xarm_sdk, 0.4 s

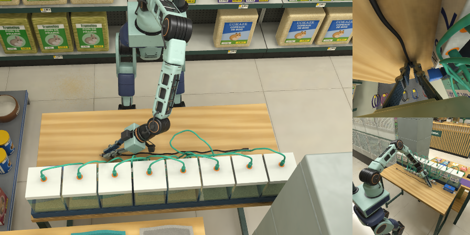R 584 -202 823, -1 -71 -71, 100 -2 0, 12. Camera 1407 -89 2280, -56 10 -82, 9 99 6
arm.set_servo_cartesian([584.1, -201.9, 822.8, 179.9, 45.0, 88.9])
arm.set_gripper_position(75)

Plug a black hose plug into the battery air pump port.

arm.set_servo_cartesian([571.7, -206.9, 826.3, 178.0, 42.9, 86.0])
arm.set_gripper_position(2)
